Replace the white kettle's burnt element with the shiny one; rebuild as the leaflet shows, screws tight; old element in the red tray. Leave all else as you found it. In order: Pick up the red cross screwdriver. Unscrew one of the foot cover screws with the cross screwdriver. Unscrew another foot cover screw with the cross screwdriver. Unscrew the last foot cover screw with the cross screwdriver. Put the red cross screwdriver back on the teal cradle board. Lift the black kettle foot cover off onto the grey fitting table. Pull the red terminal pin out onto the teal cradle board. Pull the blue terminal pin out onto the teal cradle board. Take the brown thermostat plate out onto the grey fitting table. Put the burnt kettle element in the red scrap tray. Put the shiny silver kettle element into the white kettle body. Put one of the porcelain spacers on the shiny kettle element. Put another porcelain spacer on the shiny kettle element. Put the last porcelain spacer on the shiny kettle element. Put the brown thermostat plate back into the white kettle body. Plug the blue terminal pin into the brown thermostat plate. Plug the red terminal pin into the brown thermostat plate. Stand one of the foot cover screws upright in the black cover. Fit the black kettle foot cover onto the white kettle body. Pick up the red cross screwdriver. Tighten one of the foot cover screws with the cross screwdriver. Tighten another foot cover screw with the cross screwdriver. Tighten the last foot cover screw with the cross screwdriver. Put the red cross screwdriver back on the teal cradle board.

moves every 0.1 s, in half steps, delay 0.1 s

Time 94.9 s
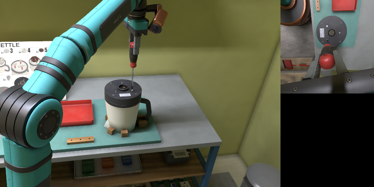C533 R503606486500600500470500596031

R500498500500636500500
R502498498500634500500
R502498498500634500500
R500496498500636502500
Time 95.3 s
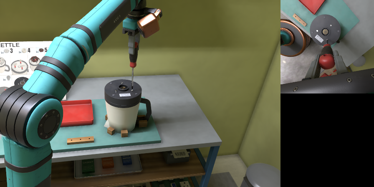C533 R503606486501600500549499587031

R500496498500634502500
R500504498500600502500
R500514496500552500500
R500514496502482500500
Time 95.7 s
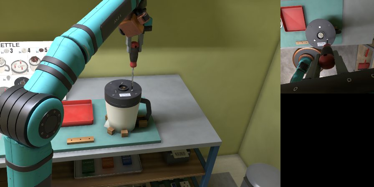C533 R504606487500600500597500525031

R498506496502424500500
R498502496500384500500
R498500498500370500500
R498500496500366500500
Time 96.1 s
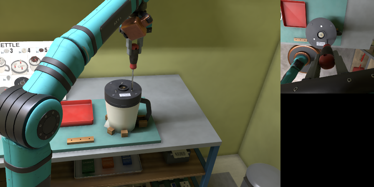C533 R503608486500600500578500563031

R498500496500364500500
R496500496500362500500
R498500496500362500500
R499500494502364500500
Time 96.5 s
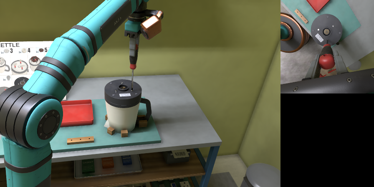C533 R503608486500600500508500600031

R499500494502364500500
R499500494502364500500
R500500496500362500500
R500500496500362500500
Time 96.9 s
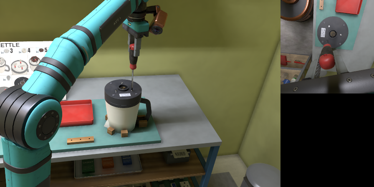C533 R503608486500600500441500581031

R500500496500362500500
R500500496502364500500
R502500496500364502500
R502500498500364502500
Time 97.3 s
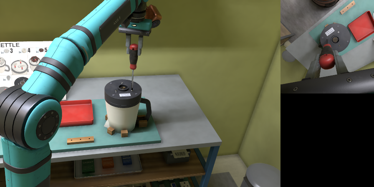C533 R503608486501600500401501512031

R502500498500362502500
R500500498500362500500
R500500498500364500500
R500500498500364500500
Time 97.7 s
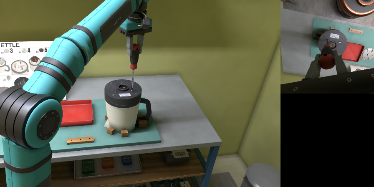C533 R504608486501600500431500428031

R500500498500364502500
R500500498500362502500
R500500500500364500500
R498494500500392500500
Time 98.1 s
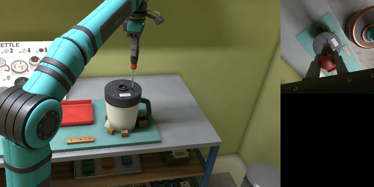C533 R504607486500600500505500400031

R498484498500436500500
R500480498500502500500
R500484496500566500500
R499492494500610500500
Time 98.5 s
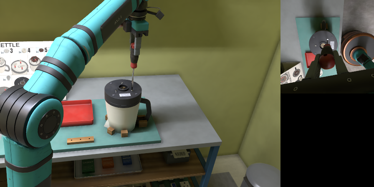C533 R504606486500600500533500406031

R499498494500628500500
R499498494502632500500
R498498496502634500500
R498496496502636500500
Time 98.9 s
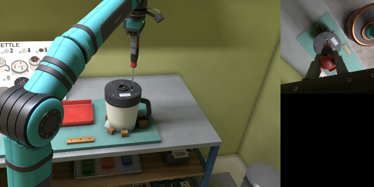C533 R504606486500600500460500408031

R498496496502636500500
R496496496500636500500
R496498496500634500500
R496498496500634500500
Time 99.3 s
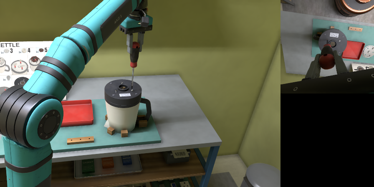C533 R504606486500600500406500467031

R498496496500636498500
R498496498500636498500
R498496498500636500500
R498496500500636500500
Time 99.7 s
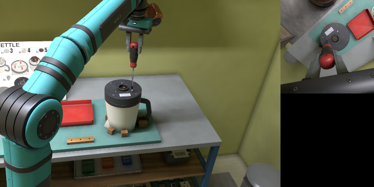C533 R503606486500600500411500545031

R498496498500636500500
R498496498500636500500
R498498498500636500500
R498498498500636500500
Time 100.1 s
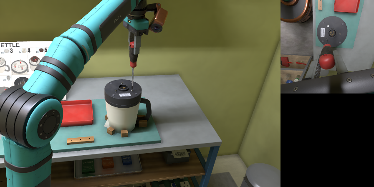C533 R503605486500600500472500596031

R500498500500636500500
R500496500500634500500
R500496498500634500500
R500502498500636502500
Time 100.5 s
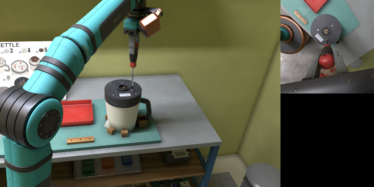C533 R503606486501600500551500586031

R502510498502636502500
R502514498502616502500
R500508496500572500500
R498502496500532500500
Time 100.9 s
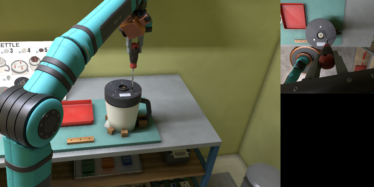C533 R504607486500600500596500528031

hold
R500500498
hold
R500500498500494500500
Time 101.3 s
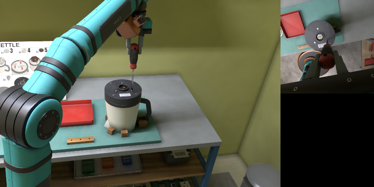C533 R504607486500600500598500520031

R498500496500458500500
R498500496500414500500
R498500496500380500500
R498500496500368500500
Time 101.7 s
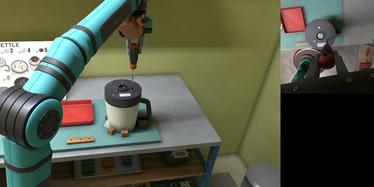C533 R504607486500600500592500540031

R496500496500364500500
R496500496500362500500
R498500496500362500500
R498500496500362500500
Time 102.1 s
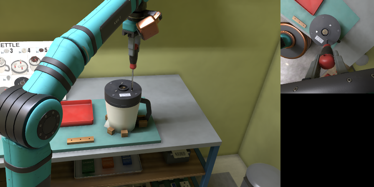C533 R503607486500600500526500596031

R499500494500362500500
R499500494500360500500
R501500494500360500500
R500500496500362500500
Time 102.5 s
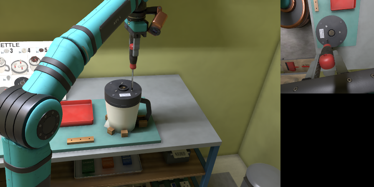C533 R503607486500600500457500590031

R500500496500362500500
R500500496500362500500
R502500496502362502500
R502500496500362502500
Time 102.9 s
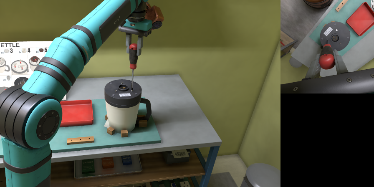C533 R503607486501600500405501530031

R502500496500362502500
R500500498500360500500
R500500498500362500500
R500500498500362500500
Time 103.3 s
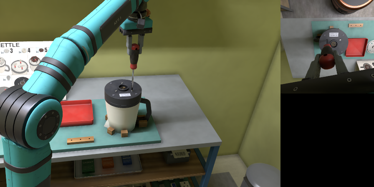C533 R504607486501600500418500442031

R500500498500362502500
R500500498500362502500
R500500500500362502500
R500500500500362502500
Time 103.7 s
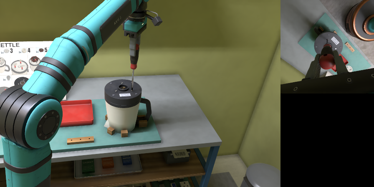C533 R504607486501600500485500401031

R500494500500394502500
R498484498500438500500
R498480496500508500500
R499484494500570500500
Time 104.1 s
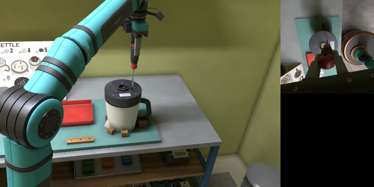C533 R504607486500600500539500408031

R501494494500612500500
R500498496502630500500
R498498496502634500500
R497496494502634500500
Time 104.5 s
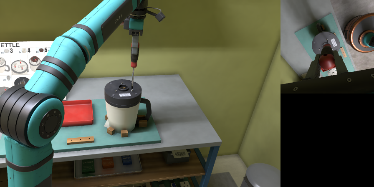C533 R504606486500600500487500401031

R496496496500634500500
R498496496500636500500
R498496496500636498500
R498498496500636498500
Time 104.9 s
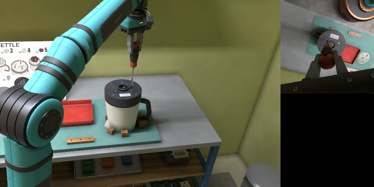C533 R504605486500600500414500450031

R496498496500636498500
R496498498502636500500
R496496498502636500500
R498496498500634500500
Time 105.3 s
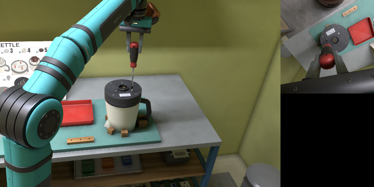C533 R503606486500600500404500529031

R498496498500634500500
R498496500500636500500
R498496498500636500500
R498496498500636500500
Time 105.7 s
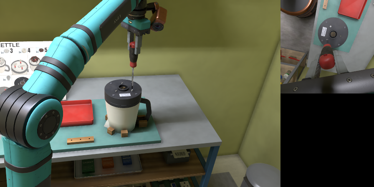C533 R503605486500600500446500584031

R500498498500636500500
R500498500500636500500
R500496500500636502500
R500496498500636502500
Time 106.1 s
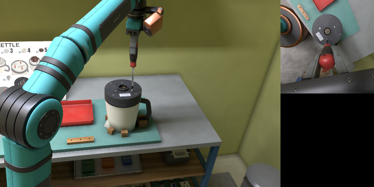C533 R503605486501600500525499597031

R500496498500636502500
R502498496500636500500
R502502498500610500500
R500512498500568500500
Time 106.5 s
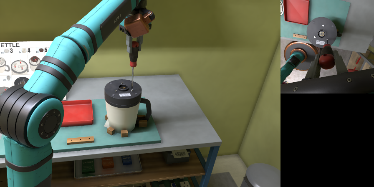C533 R504605486500600500592500540031

R498514498500504500500
R498508496500440500500
R498502496500394500500
R498500496500372500500
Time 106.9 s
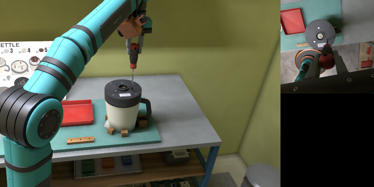C533 R503607487500600500594500534031

R498500496500366500500
R498500496500364500500
R498500496500362500500
R498500496500362500500
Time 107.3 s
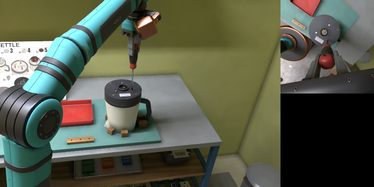C533 R503607486500600500543500590031

R499500494500362500500
R499500494502362500500
R501500494502362500500
R501500494500362500500
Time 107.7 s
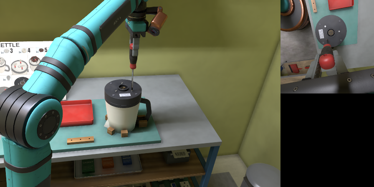C533 R503607486500600500454500589031

R500500496500364500500
R500500496500364500500
R500500496500364500500
R502500496500362500500
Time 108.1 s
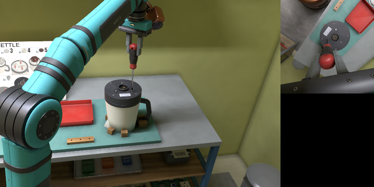C533 R503607486500600500407500538031

R502500496500362502500
R502500498500362502500
R502500498500362500500
R500500498500362500500
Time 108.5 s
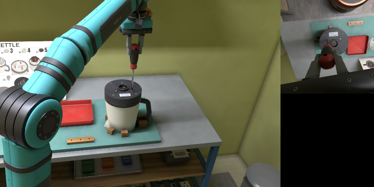C533 R504607486500600500409500458031

R500500498500362500500
R500500498500364500500
R500500500500364502500
R500500500500362502500
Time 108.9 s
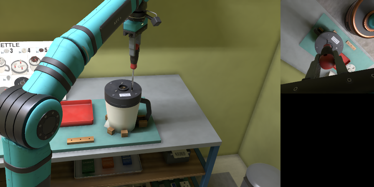C533 R504607486501600500468500405031

R500500500500378502500
R498500498500420500500
hold
hold
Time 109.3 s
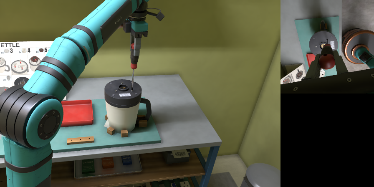C533 R504607486500600500540500408031

hold
hold
R500490498
R500482498500508502500
R500482496500544502500
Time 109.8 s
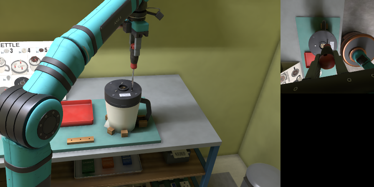C533 R504607486500600500542500409031

R499488494500588500500
R499494494500620500500
R499496494502632498500
R498498496502634500500
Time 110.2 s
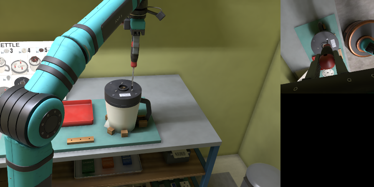C533 R504605486500600500491500400031

R498498496502636500500
R498498496500636500500
R498496496500636500500
R496496496500636500500
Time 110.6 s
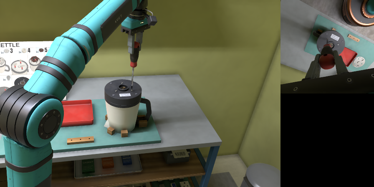C533 R504605486500600500428500430031

R496496496500636498500
R496496496500636498500
R498496498500634498500
R498496498502634500500
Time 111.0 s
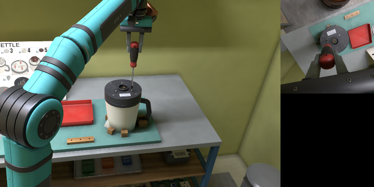C533 R504605486500600500401500515031

R498498498500636500500
R498498498500636500500
R498498498500636500500
R498496500500636500500
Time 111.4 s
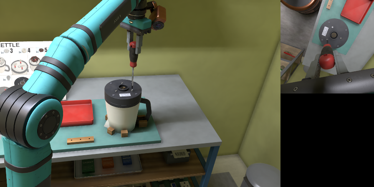C533 R503605486500600500435500576031

R498496498500636500500
R498496500500636500500
R500498498500636500500
R500496498500636500500
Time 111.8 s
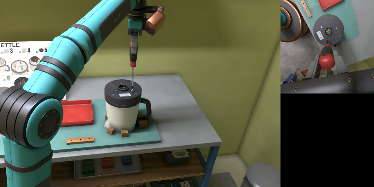C533 R503605486501600500521500598031

R502496498500634502500
R502496498500634502500
R502498498502632500500
R500504498500600500500
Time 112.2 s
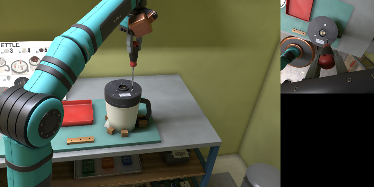C533 R504605486500600500585500552031

R498512496500552500500
R498514496500484502500
R498508496502424500500
R498502496500386500500
